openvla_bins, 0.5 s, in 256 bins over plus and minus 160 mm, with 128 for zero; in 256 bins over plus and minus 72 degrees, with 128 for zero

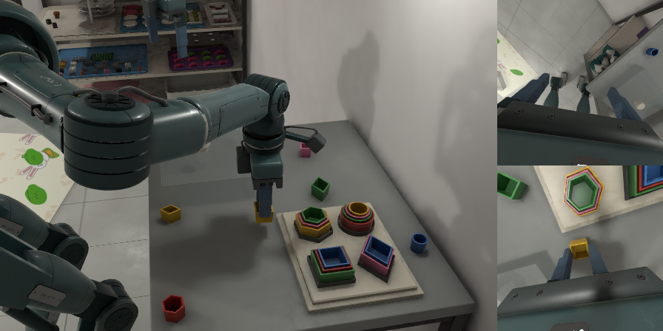R 27 66 851, 1 82 57, 10 57 -82, 31. L -189 -282 1128, 0 81 58, 65 44 -62, 110. Base. Camera 612, 0 -81 -58

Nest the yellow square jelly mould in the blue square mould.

194 149 58 128 122 125 64 128 128 128 128 128 128 255 128 128 128
